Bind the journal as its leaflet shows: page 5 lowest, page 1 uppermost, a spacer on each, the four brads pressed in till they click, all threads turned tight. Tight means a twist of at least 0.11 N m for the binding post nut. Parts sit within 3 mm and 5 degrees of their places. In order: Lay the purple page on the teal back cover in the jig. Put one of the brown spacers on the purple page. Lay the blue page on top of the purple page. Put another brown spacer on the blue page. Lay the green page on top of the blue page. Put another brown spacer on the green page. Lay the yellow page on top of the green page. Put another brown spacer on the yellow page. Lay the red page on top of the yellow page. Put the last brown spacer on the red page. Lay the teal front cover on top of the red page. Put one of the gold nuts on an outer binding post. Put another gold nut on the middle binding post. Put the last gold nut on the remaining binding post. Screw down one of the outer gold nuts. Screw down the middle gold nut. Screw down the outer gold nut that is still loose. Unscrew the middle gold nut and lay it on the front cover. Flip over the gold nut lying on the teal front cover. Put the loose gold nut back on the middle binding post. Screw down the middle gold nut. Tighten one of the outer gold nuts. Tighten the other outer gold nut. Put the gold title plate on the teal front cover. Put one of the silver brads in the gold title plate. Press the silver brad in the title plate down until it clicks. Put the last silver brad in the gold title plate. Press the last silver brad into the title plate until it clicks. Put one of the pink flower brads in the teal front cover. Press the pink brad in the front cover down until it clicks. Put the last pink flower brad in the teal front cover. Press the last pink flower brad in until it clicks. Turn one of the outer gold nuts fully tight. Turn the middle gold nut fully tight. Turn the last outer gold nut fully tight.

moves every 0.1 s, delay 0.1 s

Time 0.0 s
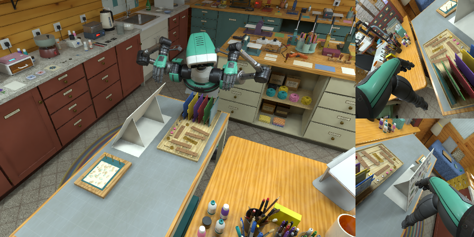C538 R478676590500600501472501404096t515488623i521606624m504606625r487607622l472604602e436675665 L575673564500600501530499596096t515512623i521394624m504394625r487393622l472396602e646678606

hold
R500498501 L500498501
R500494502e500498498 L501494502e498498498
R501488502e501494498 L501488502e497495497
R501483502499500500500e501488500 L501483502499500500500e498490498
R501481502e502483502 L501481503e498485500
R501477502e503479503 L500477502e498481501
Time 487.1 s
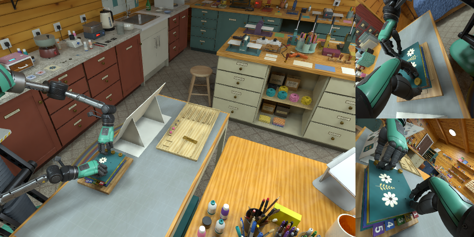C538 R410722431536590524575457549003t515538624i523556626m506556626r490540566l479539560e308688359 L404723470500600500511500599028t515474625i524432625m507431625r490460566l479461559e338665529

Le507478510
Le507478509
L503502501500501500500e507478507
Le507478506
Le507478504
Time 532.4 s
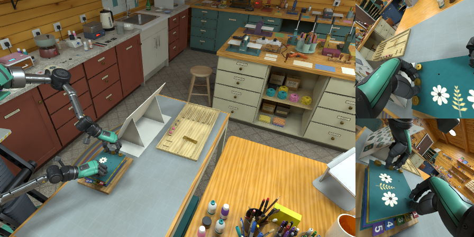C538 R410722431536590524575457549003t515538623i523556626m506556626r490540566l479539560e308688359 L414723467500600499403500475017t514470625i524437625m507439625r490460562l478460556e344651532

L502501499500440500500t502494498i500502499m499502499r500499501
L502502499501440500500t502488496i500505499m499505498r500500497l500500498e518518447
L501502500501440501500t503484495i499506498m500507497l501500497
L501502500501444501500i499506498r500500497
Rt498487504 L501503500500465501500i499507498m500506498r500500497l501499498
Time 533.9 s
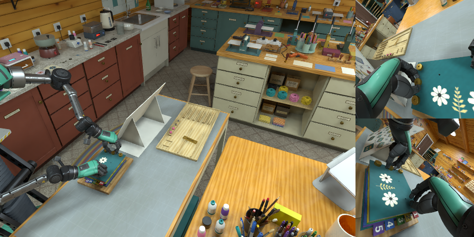C538 R410722431536590524575457549002t515539624i523556626m506556626r490540566l479539560e308688359 L414724467500600500400500492012t514468624i524440625m506443624r490459557l478459552e345651532

L502505499500550501500e496480513
L502504500500539500500r500498499e501483506
L503504500499522500500
hold
hold
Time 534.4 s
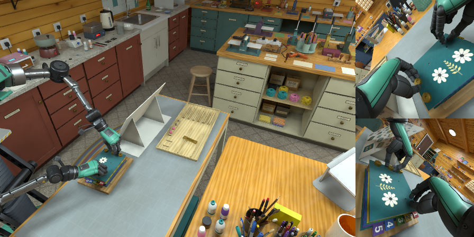C538 R410722431536590524575457549003t515539624i523556626m506556626r490540566l479539560e308688359 L415724467500600500415500553012t514468624i524440625m507443624r490457556l478458551e343643538

L502504500
Lt502488496i499505498m500502499
L502503500500499501500t501495499i499502500m500501500
L502501500500496501500t500501500i500499500m500499500
Rt499486503 L501502499500479501500t500501500i500499500m500499500e497513498
L502502500500460500500t500502500i500498500m500499500
Rt499486502 L502501500499447499500t500502500i500498500m500498500
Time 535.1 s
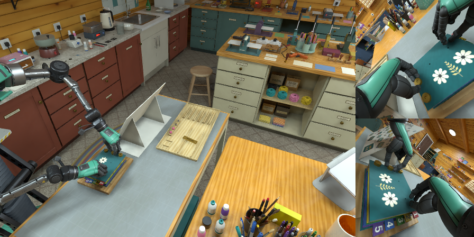C538 R410722431536590524575457549003t515539624i523556626m506556626r490540566l479539560e308688359 L414724467499600500410499544016t513470625i524438625m507441625r490457556l478458551e342644538

L503500500499443499500t501505500i500495500m500495500r500501501l500500501
L503501500500442499500t501503500i500496500m500493500r500502504l500502503
L503502500500442499500l501503504e521520458
L501502500500442500500r500501507l500501504e522515454
L501501500500443500500t501496500i500502500m500501500r500501507l501501506
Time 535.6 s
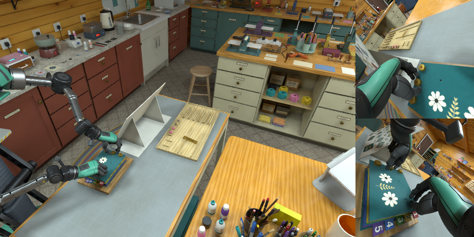C538 R410722431536590524575457549003t515538624i523556626m506556626r490540566l479539560e308688359 L414724467500600499412499453026t514474624i524433625m507433625r490459559l478460554e347655526

L501502500501458501500t501494500i500505500m500504500
Rt499487503 L501505500501478501500e508505476
L502504501501492500500t500495500i500505500m500504500
L502503502501499500500t500500499i500505500m500504500
L502503501500512500500i500501500m500504501
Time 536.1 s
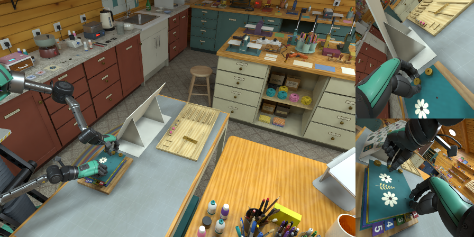C538 R410722431536590524575457549003t516538624i523556626m506556626r490540566l479539560e308688359 L414724466500600500453500412017t515469625i524438626m507437625r490460566l479461560e353659512

L503503501500527501500m500505500
L503503501500537501500t500497499i499503499m500501499
Rt499487503 L503502501500540500500t501488497i498508498m499504497r500500498l500500498
L503502501500540500500t501485496i498509497m499505497r500500497e490485529
L503502501500539500500t501485496l501500497
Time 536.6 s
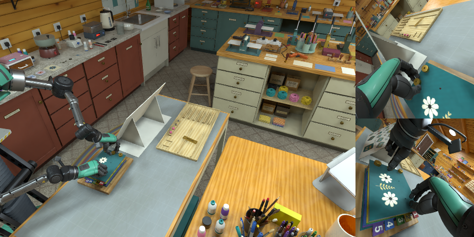C538 R410722431536590524575457549003t515538624i523556626m506556626r490540566l479539560e308688359 L414724466500600500420500440015t515469624i524440625m506440625r490460566l479461559e349656523

L503502501500539501500t501483495i499509497m500506497r500500497
Rt498487503 L503502502500539501500t501481494i499509497m500507497r500500497l501499497
L503503502500540501500t502479493i498510497m500508497r500500497
L503503502500540500500t502478492i498511496m500508496r500500497l500500498e493485516
L503503502500540501500r500500497l500500498
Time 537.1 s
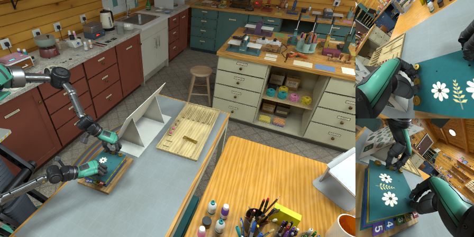C538 R410722431536590524575457549002t515539624i523556626m506556626r490540566l479539560e308688359 L414724466500600500400500504013t515468624i524440625m506440624r491460561l479460555e343649535

L503504502500538501500l500500498
Rt499487503 L504503501500527501500
Lr499499499l500499498
hold
L504503501499500500500
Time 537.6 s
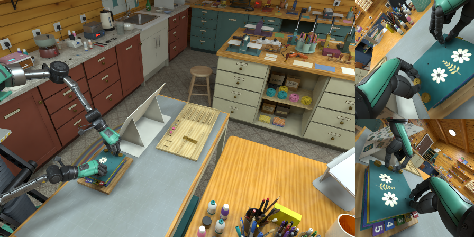C538 R410722431536590524575457549002t515539624i523556626m506556626r490540566l479539560e308688359 L414724466500600500415500553012t516468624i524441625m507440624r490460558l479460552e342644538

Lt501481493i498510496m499507497r500499499l500499499
Lt501479492i498511496m499508496
Rt499486502 Lt500487496i498507498m500505498
L504501501500498501500t500498500i499501500m500501500r500500501l500501500
L503501501500490501500t500501500i500499500m500499500r500501501
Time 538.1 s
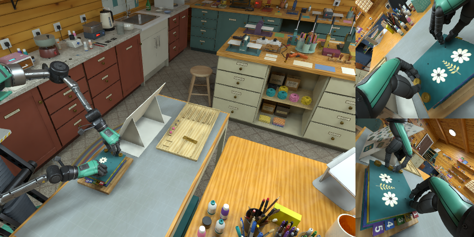C538 R410722431536590524575457549002t515539624i523556626m506556626r490540566l479539560e308688359 L414724466500600500415501553013t515468624i524441625m507440624r490459557l478458551e342644538

L503501501500471501500t500501500i500499500m500499500e498514496
L503501501500454500500t500501500i500498500m500498500
L503501501500445499500t500502500i500498500m500497500
L503501500500442499500t500504500i500494500m500495500r500500502l501500501
L502501500500442499500t500504500l501501505e519521463
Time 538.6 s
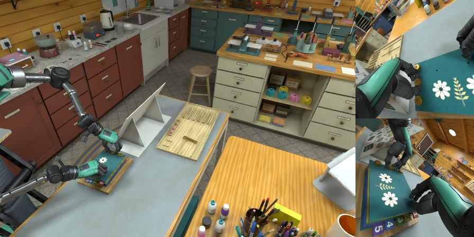C538 R410722431536590524575457549003t515538624i523556626m506556626r490540566l479539560e308688359 L414723467499600500400499493020t515472624i524437626m506437625r490460557l478459551e343650535

L501502500500442500500t500502500r500499505
L501502500500442500500i499499500m500498501r500500504l500501503e521514452
L500503500500448500500t500494500i499506500m500503501r500500506l500501505
L501503500501466500500m500504500
Rt498487503 L501505500501484501500t500495500i500506500m500506500
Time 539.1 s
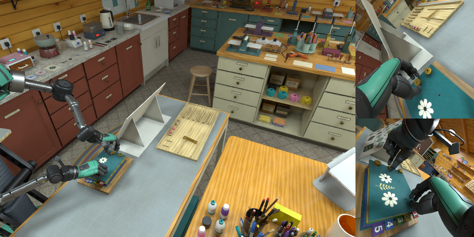C538 R410722431536590524575457549003t515538624i523556626m506556626r490540566l479539560e308687359 L414723467501600499447500416022t515472624i524436626m506435626r490460565l478461558e351659516

Lt500495500i500506500m500506500
L502503501500504501500t500501500i500501500m500505500
L503503501500518501500t500498499i500503499m500501499
L503503501500532501500t501489496i499507497m499504497r500500498l500499499e495490525
L503503501500539500500t502482494i498510496m499506496r500500497l501500497
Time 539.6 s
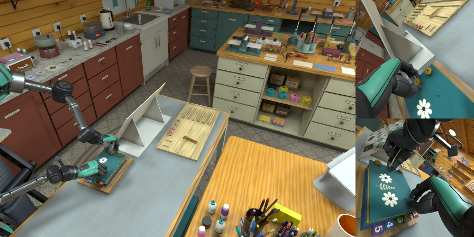C538 R410722431536590524575457549003t515539624i523556626m506556626r490540566l479539560e308687359 L414724467500600500445500417016t515470625i524439626m507440626r490459566l479461560e352660514

L503502501500540500500i498509497m500507497l501499497
L503502501500539500500t502481494i498510497m500507497r500500497
L503502501500539500500t502479493i498511497m500508497r500500497l501500497e489485526
L503502501500540500500t502477492i498512496l500500498
L504503501500540501500r500500497l500500498
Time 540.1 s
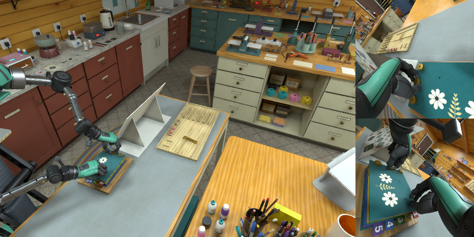C538 R410722431536590524575457549002t515539624i523556626m506556626r490540566l479539560e308688359 L414724466500600500403500475013t515468624i524440626m506441625r490459561l479461555e346653529

L504503502500540501500m500509496l500500498
L503503502500540501500r500499497l500499498
L503504502500540501500
L503504501500535501500e501485505
L503504501500521500500r499499498l500499498
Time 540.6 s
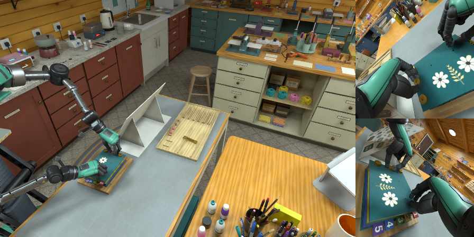C538 R410722431536590524575457549002t515539624i523556626m506556626r490540566l479539560e308688359 L414724466500600500409500542012t515468624i524441626m507441625r490459558l479460553e342647538

hold
hold
L504503501500498501500t501479493i498510496m499508497r500499499
L504502502500496501500t501491498i499505499m499503499
Lt500501500i500499500m500499500r500500501
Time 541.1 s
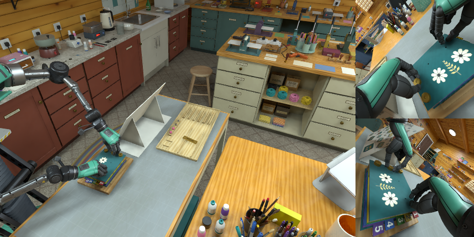C538 R410722431536590524575457549002t515539624i523556626m506556626r490540566l479539560e308687359 L414724466500600500415500552013t515468624i524441626m507441625r490458556l478459551e342644538

L504501502i500499500r500501501
L503496501t500501500i500498500m501498500
Rt499486503 L505490500t500501500i500498500m500498500
L512490496t500503500i500497500m500496500
L521495492t500505500i500493500m500494500r500500502l501502502
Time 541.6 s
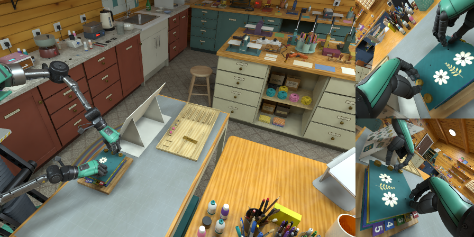C538 R410722431536590524575457549003t515539624i523556626m506556626r490540566l479539560e308687359 L415721466500600500413500550018t515471625i524438626m507438625r490458557l478459551e342643539

Rt499486502 L527499489m500494500r500501506l500502505
L527501490500497501500l500501504
L518502494500481501500r500501503l500500503e508512486
L509502498499463500500r500500502l500499503
L503502500499451499500r500500502
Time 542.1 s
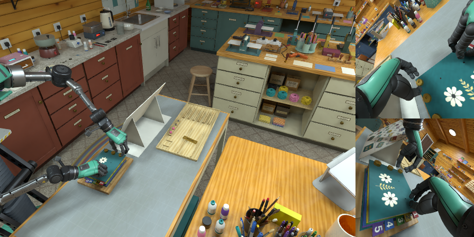C538 R410722431536590524575457549003t515538624i523556626m506556626r490540566l479539560e308688359 L425719462499600500407499536029t515475625i524431626m507432625r490460562l478460556e348646532

L503500501499449498500r500500502l500500502
L502501500500449499500r500500502
L502502500500449499500r500500502l501500501e515513463
L501502500501449500500l501500501
L501502500501449500500e516509454
